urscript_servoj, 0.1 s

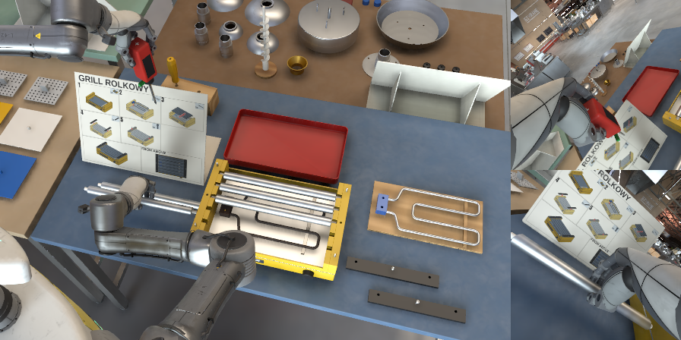R joints 65 2 -93 103 14 -89 98, 455 240 76, 14 5 -99, 91 38 15, 19, tips 16 33 134, 26 68 135, 7 69 135, -12 69 131. L joints 111 82 -91 117 84 -68 62, 644 296 467, 0 0 -100, -100 0 0, 36, tips 14 -24 134, 25 -76 135, 7 -76 135, -11 -47 60. Torso joints 757. Base. Camera 146 -482 1280, 41 36 -84, 61 -79 -4
servoj([1.1374, 0.0378, -1.6313, 1.8060, 0.2363, -1.5507, 1.7072]) # right
rq_move(208) # right
set_thumb([0.016, 0.033, 0.134]) # right
set_index([0.026, 0.068, 0.135]) # right
set_middle([0.007, 0.069, 0.135]) # right
set_ring([-0.012, 0.069, 0.131]) # right
servoj([1.9319, 1.4374, -1.5829, 2.0429, 1.4644, -1.1847, 1.0743]) # left
rq_move(167) # left
set_thumb([0.014, -0.024, 0.134]) # left
set_index([0.025, -0.076, 0.135]) # left
set_middle([0.007, -0.076, 0.135]) # left
set_ring([-0.011, -0.047, 0.060]) # left
set_torso([0.757])
set_base([0.000, 0.000, 0.0000])

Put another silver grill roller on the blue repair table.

servoj([1.1081, 0.0382, -1.6682, 1.7713, 0.1981, -1.5103, 1.7248]) # right
rq_move(246) # right
set_thumb([0.016, 0.060, 0.123]) # right
set_index([0.023, 0.052, 0.130]) # right
set_middle([0.006, 0.061, 0.132]) # right
set_ring([-0.012, 0.064, 0.130]) # right
servoj([1.9323, 1.4392, -1.5826, 2.0442, 1.4648, -1.1849, 1.0743]) # left
rq_move(204) # left
set_thumb([0.016, -0.061, 0.121]) # left
set_index([0.023, -0.058, 0.130]) # left
set_middle([0.006, -0.057, 0.128]) # left
set_ring([-0.011, -0.046, 0.060]) # left
